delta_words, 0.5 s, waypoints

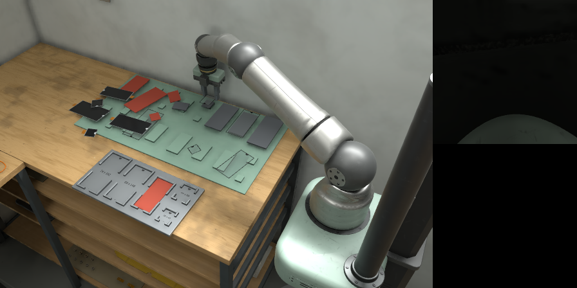R -35 943 1280, 5 100 7, 86 -1 -50, 43. Base. Camera 990, -1 69 73, 100 1 0

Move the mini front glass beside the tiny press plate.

R right 1 down 18 tipaway 0 close 5 B500500500
